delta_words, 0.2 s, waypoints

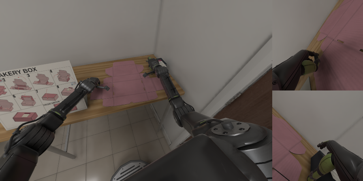R 114 497 713, -1 79 61, -29 -59 75, 96, tips 15 -12 123, 24 105 124, 6 106 125, -10 40 66, -22 39 60. L -300 554 524, -26 94 22, 2 23 -97, 0, tips 33 -78 94, 29 -106 124, 6 -40 64, -10 -37 58, -22 -37 54. Base. Head -26 48. Camera 1421, 0 74 67, 100 0 0

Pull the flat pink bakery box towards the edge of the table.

R down 12t500500500i499500500r500501500l500500500 L down 13 cw 1t500500500i501496498m500500500r500500501l500500500 B500500500
